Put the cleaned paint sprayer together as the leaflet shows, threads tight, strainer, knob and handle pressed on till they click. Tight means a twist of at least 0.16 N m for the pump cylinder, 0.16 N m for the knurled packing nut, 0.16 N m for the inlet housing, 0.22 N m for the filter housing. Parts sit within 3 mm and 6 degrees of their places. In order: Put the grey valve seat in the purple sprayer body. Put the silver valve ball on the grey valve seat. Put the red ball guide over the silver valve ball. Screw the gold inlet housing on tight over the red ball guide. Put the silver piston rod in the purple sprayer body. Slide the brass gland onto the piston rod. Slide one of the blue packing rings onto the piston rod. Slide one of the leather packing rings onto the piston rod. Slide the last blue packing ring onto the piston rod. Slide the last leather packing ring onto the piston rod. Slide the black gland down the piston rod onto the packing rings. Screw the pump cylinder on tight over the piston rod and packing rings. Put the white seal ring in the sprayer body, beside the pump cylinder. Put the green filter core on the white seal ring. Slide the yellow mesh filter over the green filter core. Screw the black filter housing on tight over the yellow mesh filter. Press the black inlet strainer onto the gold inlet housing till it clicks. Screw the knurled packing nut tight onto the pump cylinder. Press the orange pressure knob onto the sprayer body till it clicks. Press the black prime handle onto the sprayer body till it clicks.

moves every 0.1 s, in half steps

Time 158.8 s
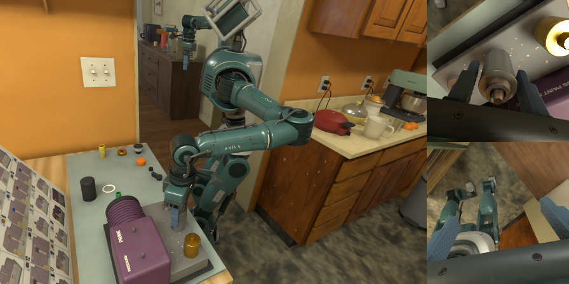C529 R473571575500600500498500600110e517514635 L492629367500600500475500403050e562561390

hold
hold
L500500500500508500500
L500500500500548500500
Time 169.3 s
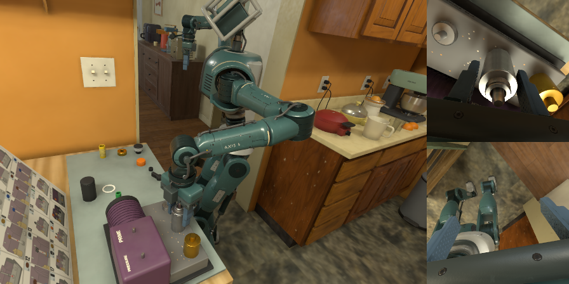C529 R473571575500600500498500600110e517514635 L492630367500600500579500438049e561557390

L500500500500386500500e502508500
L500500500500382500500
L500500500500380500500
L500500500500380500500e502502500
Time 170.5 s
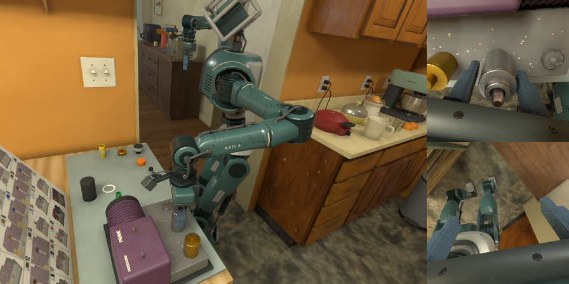C529 R473571575500600500498500600110e517514635 L492629367500600500466500594049e562559390

L500500500500382500500
L500500500500382500500
L500500500500382500500e500504502
L500500500500380500500
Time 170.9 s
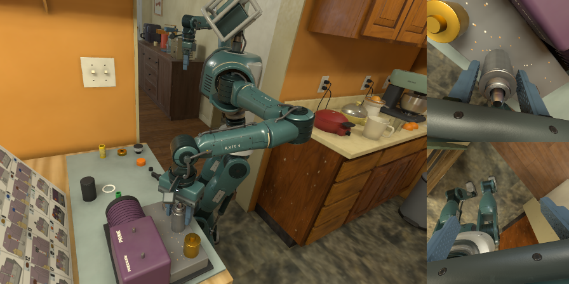C529 R473571575500600500498500600110e517514635 L492629367500600500407500536049e562560390

L500500500500380500500e498506500
L500500500500382500500
L500500500500382500500e502508502
L500500500500382500500
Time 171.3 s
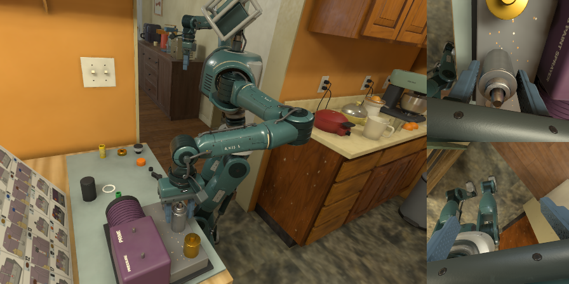C529 R473571575500600500498500600110e517514635 L492629367500600500412500452049e562561390

L500500500500382500500
L500500500500388500500e504504502
L500500500500414500500
L500500500500446500482
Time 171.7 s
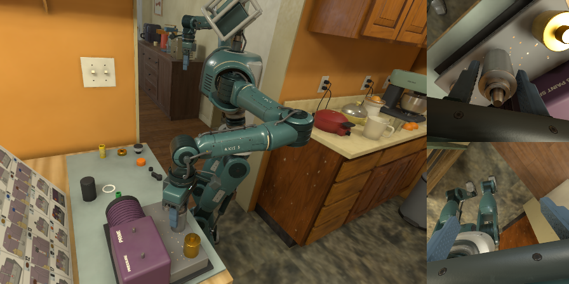C529 R473571575500600500498500600110e517514635 L492629367500600500471500404049e562562390

L500500500500474500500
hold
hold
L500500500500508500500
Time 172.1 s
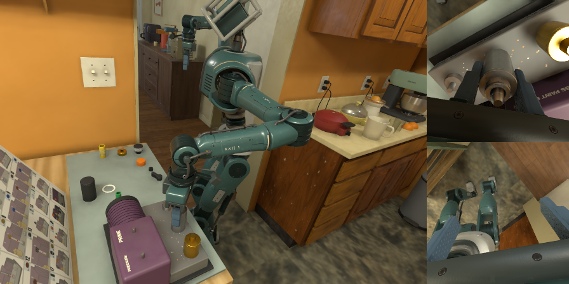C529 R473571575500600500498500600110e517514635 L492629367500600500482500402041e562562390

L500500500500546500500
L500500500500588500500e500498500
L500500500500608500500
L500500500500612500500e500500500
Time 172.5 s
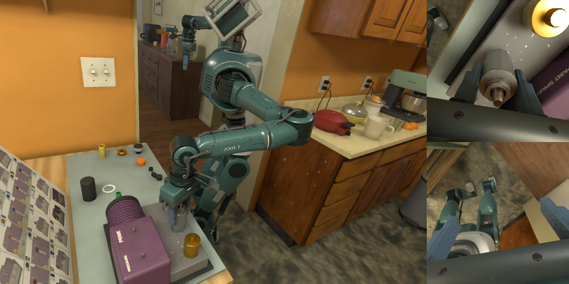C529 R473571575500600500498500600110e517514635 L492629367500600500443500418041e562561390

L500500500500614500500
L500500500500612500500e498502500
L500500500500612500500
L500500500500612500500
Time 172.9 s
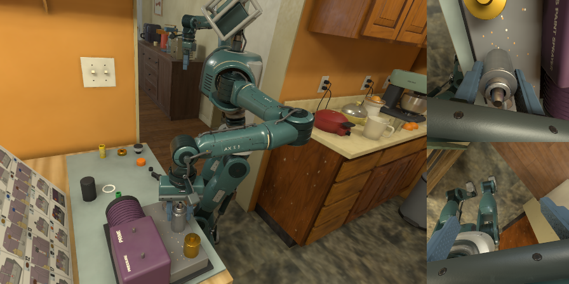C529 R473571575500600500498500600110e517513635 L492630367500600500401500485041e562561390

L500500500500614500500e500498500
L500500500500614500500
L500500500500612500500
L500500500500612500500e498498500
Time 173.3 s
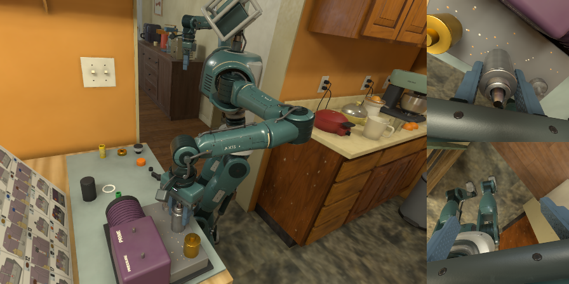C529 R473571575500600500498500600110e517514635 L492630367500600500429500570041e562559390

L500500500500612500500
L500500500500612500500e498500500
L500500500500612500500
L500500500500614500500e498498496
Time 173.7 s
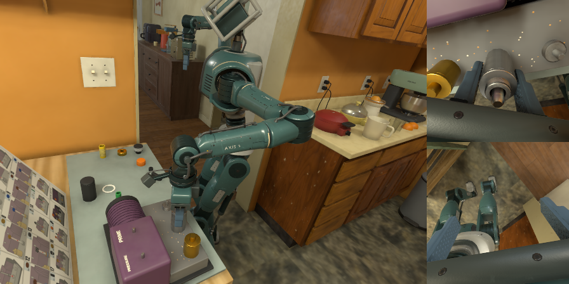C529 R473571575500600500498500600110e517514635 L492630367500600500502500600041e562559390

L500500500500614500500
L500500500500612500500e498500498
L500500500500612500500
L500500500500608500500e498502498
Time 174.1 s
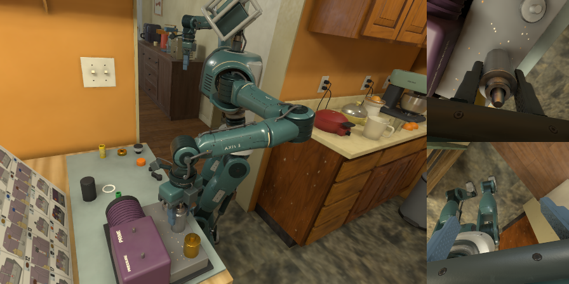C529 R473571575500600500498500600110e517514635 L492630367500600500575500566041e562558390

L500500500500584500500
L500500500500558500500
L500500500500544500500
L500500500500542500500
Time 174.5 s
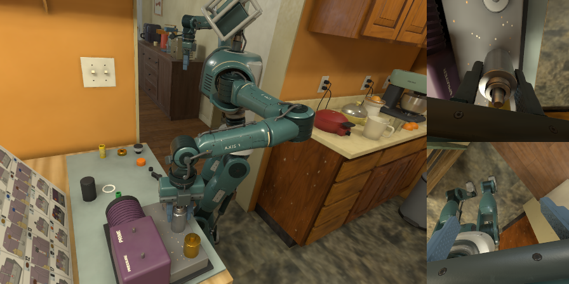C529 R473571575500600500498500600110e517514635 L492630367500600500596500526041e562558390

L500500500500542500500
L500500500500542500500e502506500
L500500500500542500500
L500500500500540500500
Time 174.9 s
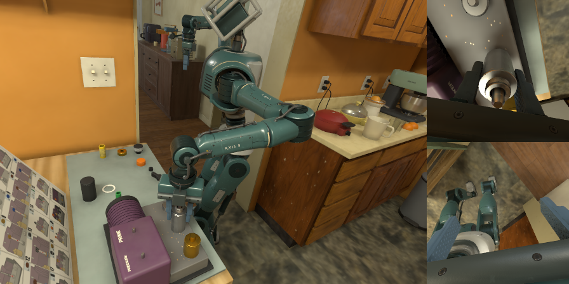C529 R473571575500600500498500600110e517514635 L492630367500600500600500497041e562558390

L500500500500532500500
L500500500500522500500
L500500500500498500500
hold
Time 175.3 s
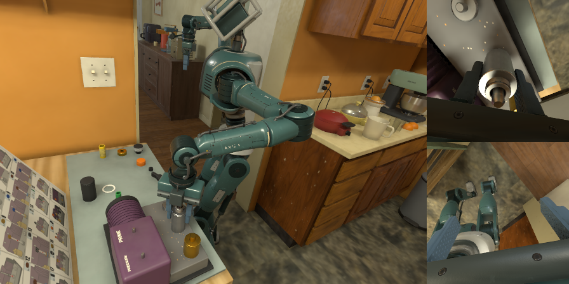C529 R473571575500600500498500600110e517514635 L492630367500600500598500481041e561558390

L500500500500496500500
hold
hold
L500500500500512500500
L500500500500522500500
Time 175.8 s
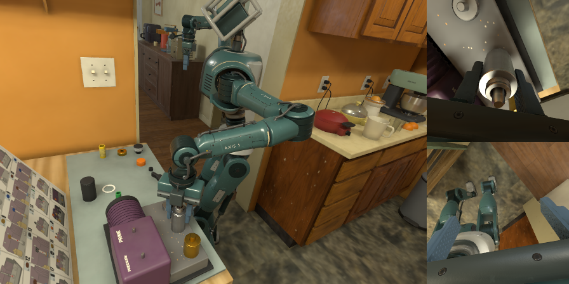C529 R473571575500600500498500600110e517514635 L492630367500600500598500479041e561558390

L500500500500532500500
L500500500500532500500
L500500502500522500500
hold
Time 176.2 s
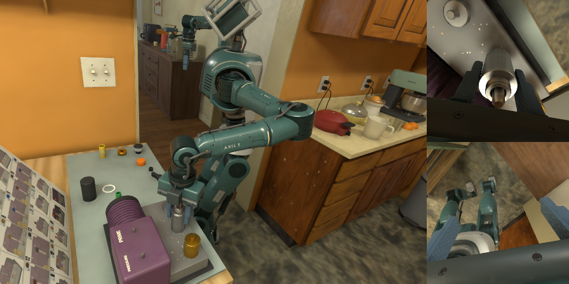C529 R473571575500600500498500600110e517514635 L492630367500600500593500464041e561557390

hold
L500500500500502500514
L500500500500502500512
hold
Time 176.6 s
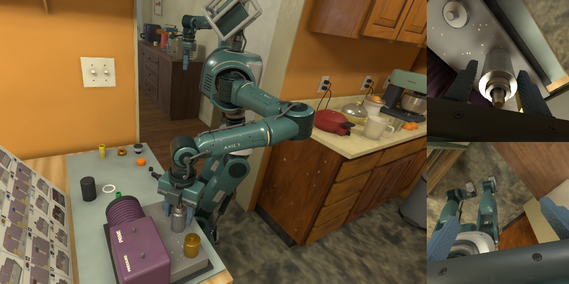C529 R473571575500600500498500600110e517514635 L492630367500600500593500463054e561557390

hold
L500498500
L500484500
L500464500e511506505
L500434500
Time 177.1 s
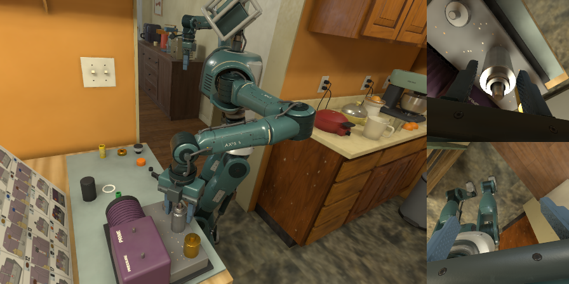C529 R473571575500600500498500600110e517514635 L492628367500600500593500463054e562557390

L494414503500496500504
L476426519500478500500
L455454535502454500500
L432484547502436500500
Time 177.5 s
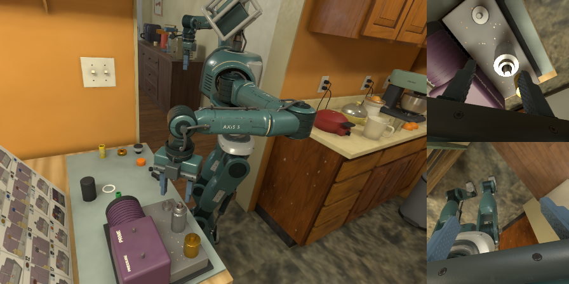C529 R473571575500600500498500600110e517514635 L487612371499600500598501478058e560556389

L419508557500426498500e437504470
L414522563500424498500e422508470
L412530563500424500500e415508473
L414534563500422500500
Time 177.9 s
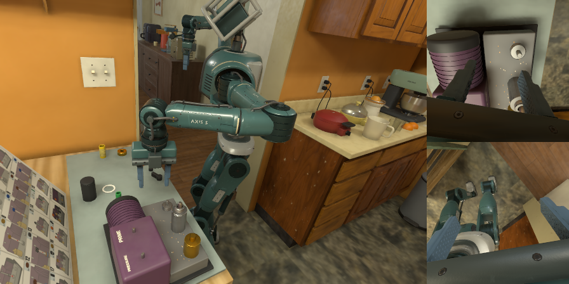C529 R473571575500600500498500600110e517514635 L469615383500600500595500532058e544557383

L414536563500420502500
L414538563500420502500
L416542561500422500500
L418546559502422500500
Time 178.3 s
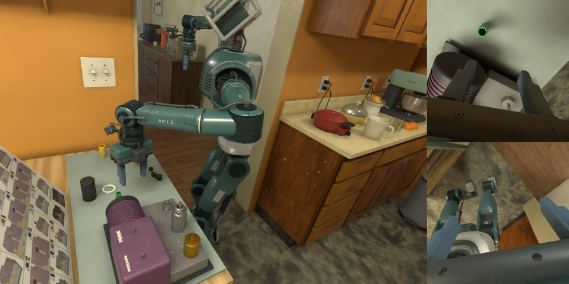C529 R473571575500600500498500600110e517514635 L451623396500600500562500578058e524559380

L420550559500424500500
L421556556500428502500
L425560554500432502500
L436558547500442500500e420518524
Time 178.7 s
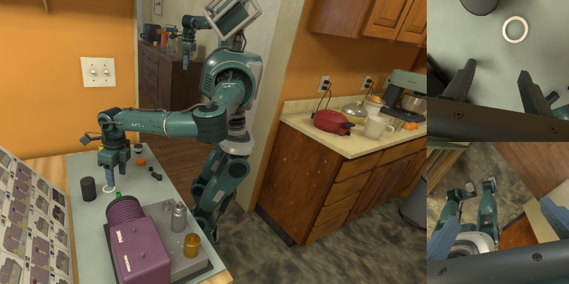C529 R473571575500600500498500600110e517514635 L436634407500600501520499598058e503563383

L450550537500452500500
L466534524500468502500
L481522514500480502500
L491510507
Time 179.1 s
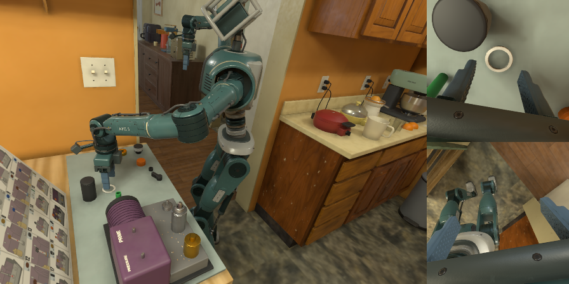C529 R473571575500600500498500600110e517514635 L426643414500600501488499599058e493566387

hold
hold
hold
L500510498
L500522498
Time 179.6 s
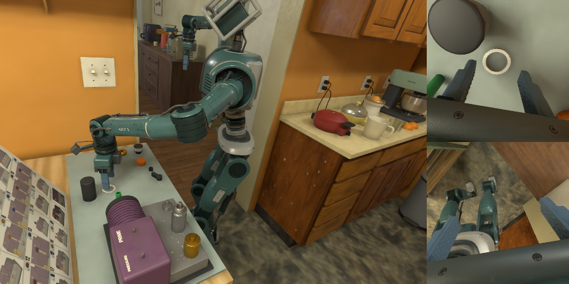C529 R473571575500600500498500600110e517514635 L426644414500600501487499599058e493567387

L500530498
L498530500
L500524500
L500516500
